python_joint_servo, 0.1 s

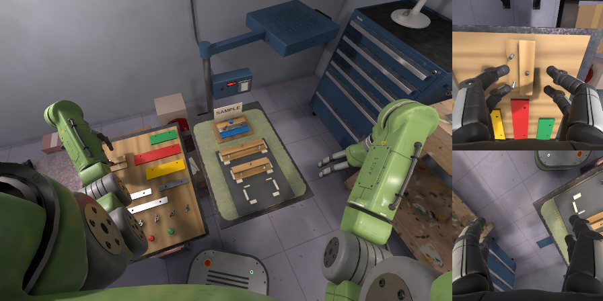R joints 18 -31 96 52 110 160 2, 433 -310 204, 0 0 -100, 0 100 0, 126, tips 18 -74 147, 18 74 147, -18 74 147, -18 -74 147. L joints 47 16 32 55 47 -129 -152, 425 563 67, 0 0 -100, 88 48 0, 57, tips 19 37 147, 18 -36 147, -18 -37 147, -18 37 146. Torso joints 747. Base. Camera 101 13 779, 52 9 -85, 17 -99 0
right.servo_j([0.311, -0.540, 1.674, 0.906, 1.916, 2.785, 0.034])
right.gripper.move(0.126)
right.move_thumb(0.018, -0.074, 0.147)
right.move_index(0.018, 0.074, 0.147)
right.move_middle(-0.018, 0.074, 0.147)
right.move_ring(-0.018, -0.074, 0.147)
left.servo_j([0.817, 0.278, 0.557, 0.965, 0.816, -2.256, -2.646])
left.gripper.move(0.057)
left.move_thumb(0.019, 0.037, 0.147)
left.move_index(0.018, -0.036, 0.147)
left.move_middle(-0.018, -0.037, 0.147)
left.move_ring(-0.018, 0.037, 0.146)
torso.move(0.747)
base.move(0.000, 0.000, 0.000)

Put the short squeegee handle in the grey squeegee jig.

left.servo_j([0.817, 0.282, 0.526, 0.963, 0.786, -2.209, -2.668])
left.gripper.move(0.047)
left.move_thumb(0.019, 0.031, 0.147)
left.move_index(0.018, -0.031, 0.147)
left.move_middle(-0.018, -0.032, 0.147)
left.move_ring(-0.018, 0.032, 0.146)
